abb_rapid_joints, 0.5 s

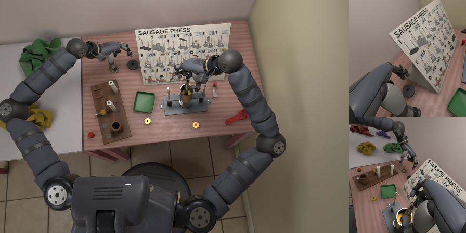R joints 97 42 -67 87 116 -85 4, 512 -117 1026, -32 17 -93, 57 82 -4, 30, tips 16 16 107, 16 78 108, 6 44 74, -10 40 66, -22 39 59. L joints 101 48 -97 83 110 -52 14, 625 171 902, -15 -33 -93, -91 42 0, 77, tips 15 -1 125, 24 -93 126, 6 -93 125, -10 -40 66, -22 -39 60. Torso joints 517. Base. Camera 150 -136 1869, 26 4 -96, 15 -99 0
T_ROB_R: MoveAbsJ [97.3,41.7,-66.7,86.7,115.7,-84.6,4.0], vmax, fine, tool0;
T_ROB_R: g_MoveTo 30.2;
T_ROB_R: Set_thumb [15.9,15.7,106.9];
T_ROB_R: Set_index [15.8,78.1,107.8];
T_ROB_R: Set_middle [6.1,43.7,73.9];
T_ROB_R: Set_ring [-9.6,39.8,66.2];
T_ROB_R: Set_little [-21.7,38.7,59.3];
T_ROB_L: MoveAbsJ [101.5,47.6,-96.8,83.5,110.3,-52.3,13.5], vmax, fine, tool0;
T_ROB_L: g_MoveTo 77.3;
T_ROB_L: Set_thumb [14.8,-0.8,124.5];
T_ROB_L: Set_index [23.5,-92.9,125.8];
T_ROB_L: Set_middle [6.4,-93.2,125.1];
T_ROB_L: Set_ring [-9.7,-40.4,65.8];
T_ROB_L: Set_little [-21.5,-39.3,59.6];
Set_torso [516.7];
Set_base [0.0,0.0,0.0];

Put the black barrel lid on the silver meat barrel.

T_ROB_R: MoveAbsJ [102.2,44.4,-67.8,110.3,110.3,-77.6,20.3], vmax, fine, tool0;
T_ROB_R: Set_thumb [15.8,15.9,106.8];
T_ROB_R: Set_index [15.8,77.5,107.8];
T_ROB_R: Set_middle [6.1,43.6,73.8];
T_ROB_R: Set_ring [-9.7,39.7,66.0];
T_ROB_R: Set_little [-21.5,38.6,59.3];
T_ROB_L: MoveAbsJ [89.1,40.0,-94.6,68.3,114.4,-47.0,1.8], vmax, fine, tool0;
T_ROB_L: g_MoveTo 75.6;
T_ROB_L: Set_thumb [14.8,-1.3,124.5];
T_ROB_L: Set_index [23.5,-92.6,125.7];
T_ROB_L: Set_middle [6.4,-92.5,125.0];
T_ROB_L: Set_ring [-10.0,-40.4,65.9];
T_ROB_L: Set_little [-21.0,-39.3,59.6];
